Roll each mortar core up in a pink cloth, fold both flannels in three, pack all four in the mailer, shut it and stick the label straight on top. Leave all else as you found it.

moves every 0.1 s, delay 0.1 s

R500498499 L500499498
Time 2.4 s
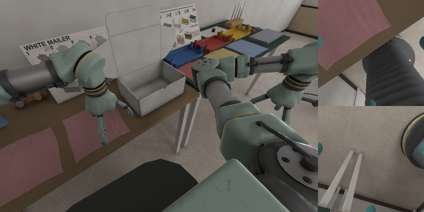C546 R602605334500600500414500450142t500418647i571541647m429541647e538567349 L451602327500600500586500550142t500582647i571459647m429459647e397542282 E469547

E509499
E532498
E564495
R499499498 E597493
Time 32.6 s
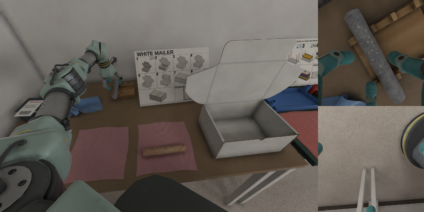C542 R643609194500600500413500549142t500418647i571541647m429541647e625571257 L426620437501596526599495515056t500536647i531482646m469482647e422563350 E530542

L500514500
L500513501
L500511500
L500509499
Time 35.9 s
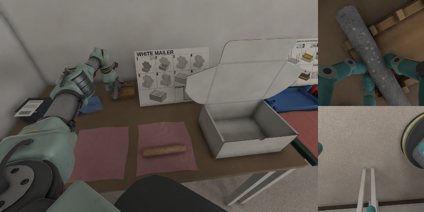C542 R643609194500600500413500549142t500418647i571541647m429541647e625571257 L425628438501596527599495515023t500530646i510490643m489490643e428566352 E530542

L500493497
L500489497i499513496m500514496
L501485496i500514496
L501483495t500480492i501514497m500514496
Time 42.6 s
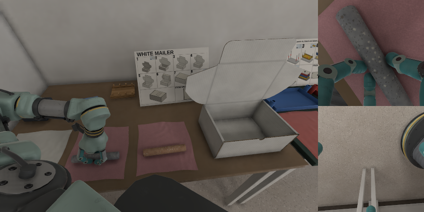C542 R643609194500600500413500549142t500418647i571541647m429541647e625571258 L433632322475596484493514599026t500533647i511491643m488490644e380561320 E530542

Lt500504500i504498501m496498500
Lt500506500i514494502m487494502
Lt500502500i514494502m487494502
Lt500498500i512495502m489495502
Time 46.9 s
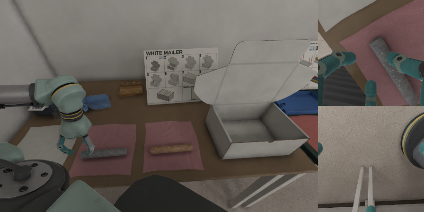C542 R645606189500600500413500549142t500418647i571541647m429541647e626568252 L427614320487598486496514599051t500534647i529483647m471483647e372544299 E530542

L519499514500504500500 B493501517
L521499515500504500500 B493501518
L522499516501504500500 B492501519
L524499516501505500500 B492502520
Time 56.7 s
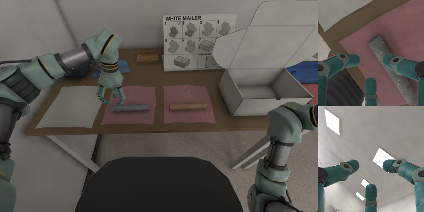C550 R616534276542419458409464478040t500472647i524514647m476514647e586633255 L451613348486598486500514599039t500528646i524486646m476486647e406561310 E500550

R466494538480495489500
R464496538480495489500
R463498538481494488500
R461499538481493488500e513496493
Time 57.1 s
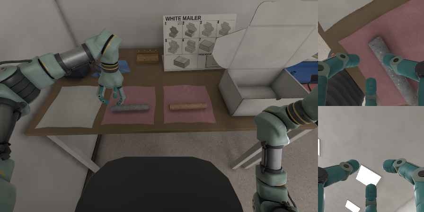C550 R604532291533407482406471481040t500472647i524514647m476514647e588634250 L451613348486598486500514599039t500528646i524486646m476486647e406561310 E500550

R460500538482493487500
R459501537482492487500
R458503536483492486500
R459504533484492487500
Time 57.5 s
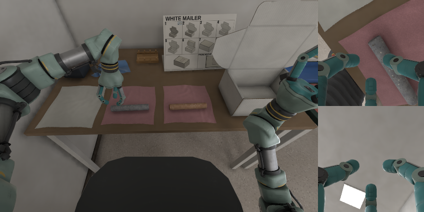C550 R589532305519402505404481478040t500472647i524514647m476514647e592633248 L451613348486598486500514599039t500528646i524486646m476486647e406561311 E500550

R471503522489494491500
R485501510
R496499502498499498500
hold
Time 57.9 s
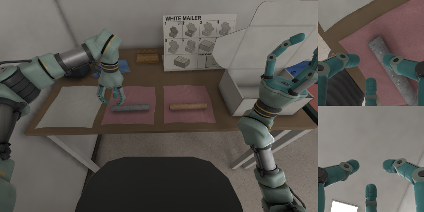C550 R580534313509402518405487473040t500472647i524514647m476514647e595632248 L451613348486598486500514599039t500528646i524486646m476486647e406561310 E500550

hold
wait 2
R499498498
R499497498
hold
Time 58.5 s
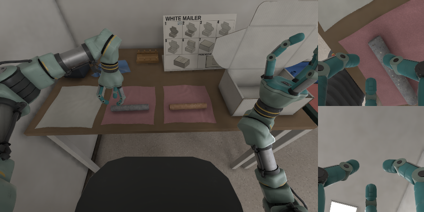C550 R580533313508402519404487474040t500472647i524514647m476514647e595631248 L451613348486598486500514599039t500528646i524486646m476486647e406561310 E500550

R500498498
hold
hold
R484502510495497495500e506496504
R468505521490493491500e510493507
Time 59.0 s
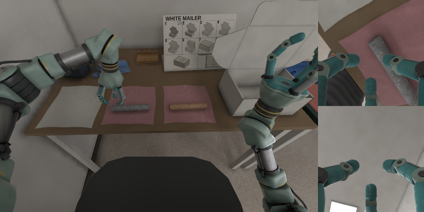C550 R580533313508402519404487473040t500472647i524514647m476514647e595631248 L451613348486598486500514599039t500528646i524486646m476486647e406561310 E500550

R456508529486491487500
R453510530485490486500
R453512528485490485500
R453513526486489485500
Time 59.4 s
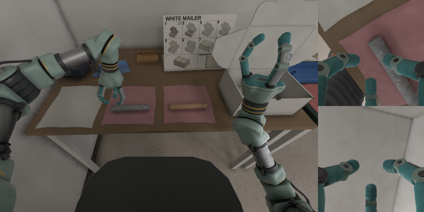C550 R564537324491407534407496465040t500472647i524514647m476514647e598629251 L451613348486598486500514599039t500528646i524486646m476486647e406561310 E500550

R453514523486489485500
R453515522486488485500
R453516519486489485500
R453517517487489484500
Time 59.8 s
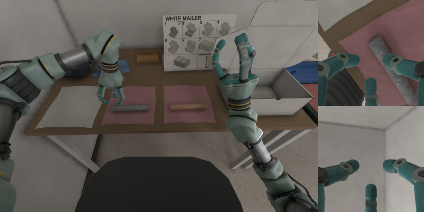C550 R547542333469417546412505452040t500472647i524514647m476514647e600627255 L451613348486598486500514599039t500528646i524486646m476486647e406561310 E500550

R454518515487489484500
R455518513487488484500
R457520511487488484500
R458520509487489483500
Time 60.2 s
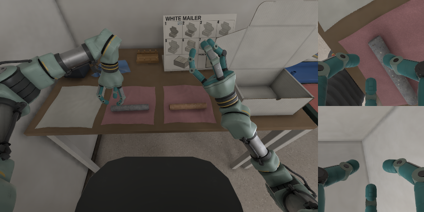C550 R530550339448433553422512439040t500472647i524514647m476514647e601624261 L451613348486598486500514599039t500528646i524486646m476486647e406561310 E500550

R460521507488490483500 L499499498
R461522505488490483500e501489521 L498499496501500499500
R464523504488490483500e501487521 L496499494502500498500e492499496
R466523502488490482500e501486522 L495499493503500497500e489498494
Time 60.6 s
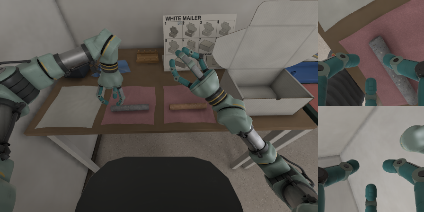C550 R516558342430453554433517428040t500472647i524514647m476514647e601621267 L451613347486598487501513599039t500528646i524486646m476486647e405561310 E500550

R468522501489490482500e502483523 L495499492503500497500e488498493
R471523499489491481500 L495499492503499497500e488501493
R475521499490492481500 L495499492503499497500e487501492
R480519498491493480500 L495500492503499497500e487500492
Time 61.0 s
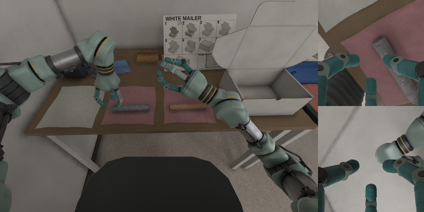C550 R504568343416477550446520418040t500472647i524514647m476514647e601616274 L449613345490599490500510600039t500528646i524486646m476486647e401560307 E500550

R488511499493496479500 L495500492503500497500e488503492
R496505499495498478500 L495500492503500497500
R501500499497500477500 L495501491503500497500
R502499499497500477500 L495501491503500497500
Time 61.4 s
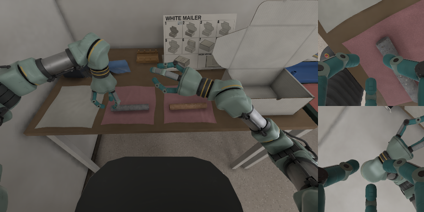C550 R500573343411503546456525414040t500472647i524514647m476514647e603608283 L448613342494600494500506600039t500528646i524486646m476486647e396561304 E500550

R501500500497500477500 L495502491503500497500
R501500500496500477500 L495502491502499497500
R501502500496500477500 L495503491502499497500
R501503500496500477500 L496503491502500497500
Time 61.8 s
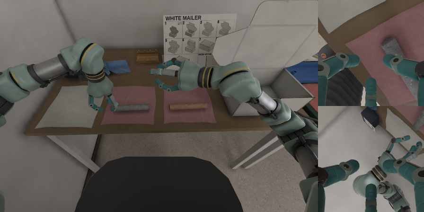C550 R500574343416529546464533413040t500472647i524514647m476514647e607593292 L446614340497600497500503600039t500528646i524486646m476486647e391563301 E500550

R500505499496499477500 L496504490502500498500
R499506499495499477500 L497505490502500498500
R499507499495500477500 L497506492
R500509500495500477500 L499507492
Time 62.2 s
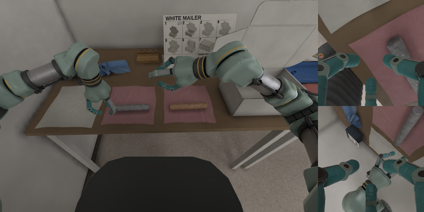C550 R501577343427554543474537411040t500472647i524514647m476514647e605578301 L445616337500600500500500600039t500528646i524486646m476486647e388566297 E500550

R499511500495500478500 L499508493
R500512500494500478500 L500508494
R499514499493501478500 L500509495
R499515499493501478500 L500509496
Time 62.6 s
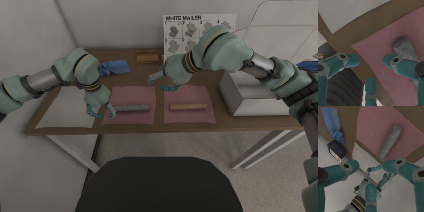C550 R501582343445574539484536408040t500472647i524514647m476514647e599564308 L444619335500600500500500600039t500528646i524486646m476486647e387568295 E500550

R498518499493501478500e470475516 L500509496
R499520499493501478500e466478515 L501509497
R499523499492501478500 L501508497
R498524499491501479500 L501505498
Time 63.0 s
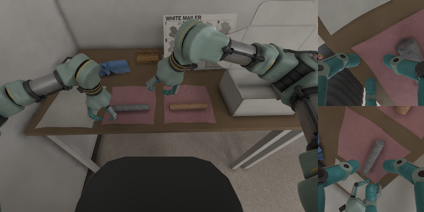C550 R501590343467589532492531405040t500472647i524514647m476514647e590554314 L444623334500600500500500600039t500528646i524486646m476486647e386570294 E500550

R493527494489500481500 L501502498
R486530488486500483500
R479534482484499485500
R474537478483499488500 L501499499
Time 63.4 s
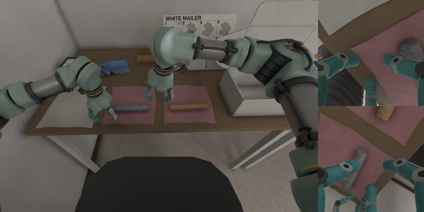C550 R498601341489598518497518402040t500472647i524514647m476514647e576549318 L444625334500600500500500600039t500528646i524486646m476486647e386571294 E500550

R473544480485498491500
R477548484489499494500
R485545490
R492536495498500499500
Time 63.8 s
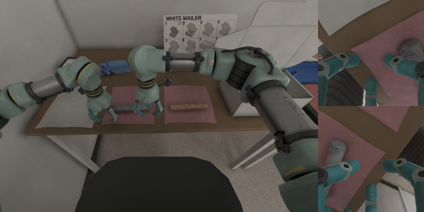C550 R490617334500600501500501400040t500472647i524514647m476514647e561554320 L445625334500600500500500600039t500528646i524486646m476486647e387572294 E500550

R497521497
hold
hold
R501499499
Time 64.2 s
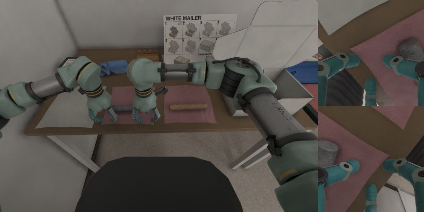C550 R488624333500600500500500400040t500472647i524514647m476514647e557561320 L445625333500600500500500600039t500528646i524486646m476486647e387572294 E500550

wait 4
R502498499
hold
hold
R501499499
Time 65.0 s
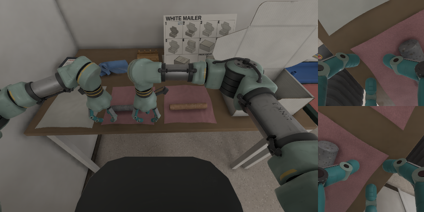C550 R489624333500600500500500400040t500472647i524514647m476514647e558561320 L445625334500600500500500600039t500528646i524486646m476486647e387572294 E500550

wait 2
R501500499 L500500499
R501501499 L500501500
R501503500 L500503500
R501505500 L499505501
R501506500 L499506501
